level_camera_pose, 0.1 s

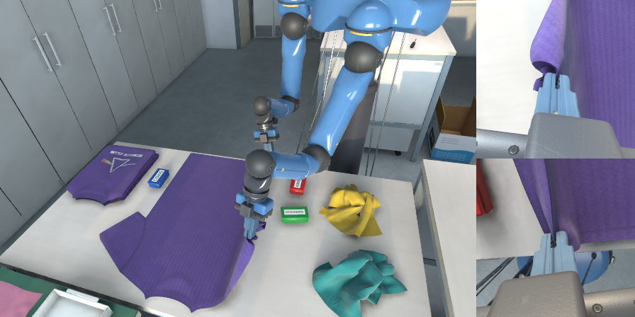R 71 845 1049, 13 94 -31, -92 23 30, 4. L -25 734 565, -18 96 -24, -81 0 59, 3. Base. Camera 1713, -5 63 78, 100 8 0
R518711512513594469408523530004 L494683391482596476419500559003 B500500500

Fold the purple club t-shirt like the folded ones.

R515711513516593466409527531001 L486681394481594474419500559000
